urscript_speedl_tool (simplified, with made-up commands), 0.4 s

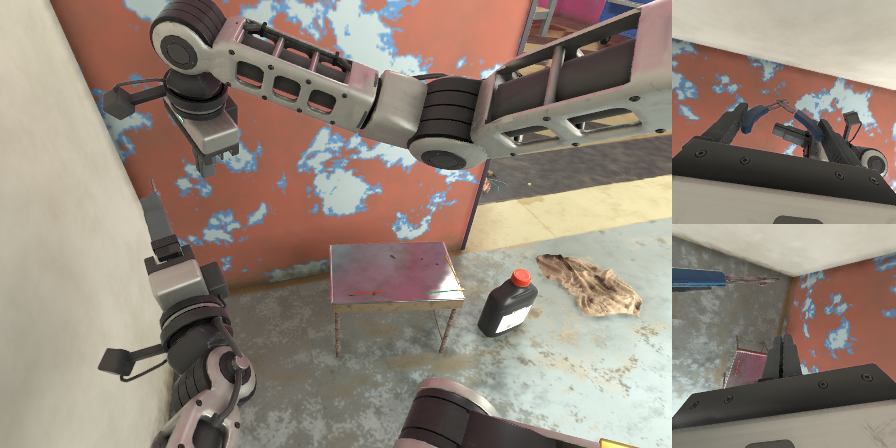R -197 282 468, -24 92 31, -59 -39 71, 2. L -222 306 346, -48 -20 85, 10 -98 -17, 96. Camera 838, -1 65 76, 100 1 0

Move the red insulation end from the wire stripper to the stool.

right: speedl(in_tool([-0.192, -0.156, 0.106, 0.21, 0.05, -0.51]), a=5)
right: rq_move(255)
left: speedl(in_tool([0.000, 0.000, 0.000, 0.00, 0.00, 0.00]), a=5)
left: rq_move(32)
